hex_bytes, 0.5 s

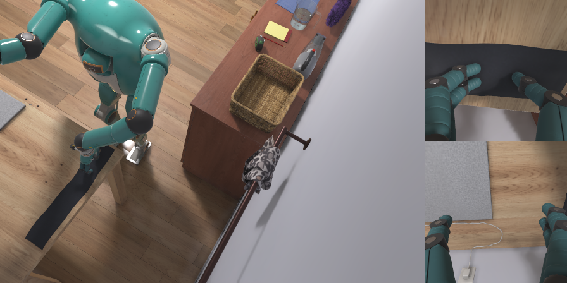R -728 1164 671, 0 100 0, 87 0 -49, 126, tips 0 -75 146, 12 74 147, -12 74 147. L -303 1501 586, 0 100 0, 41 0 91, 45, tips 0 32 146, 12 -30 146, -12 -30 146. Camera 1518, 15 89 44, 99 -17 0

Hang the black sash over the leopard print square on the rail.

8007FF8008008008000008008008008008008008008008007F8800810800800800B758007C17FF8008407FB8008417FA
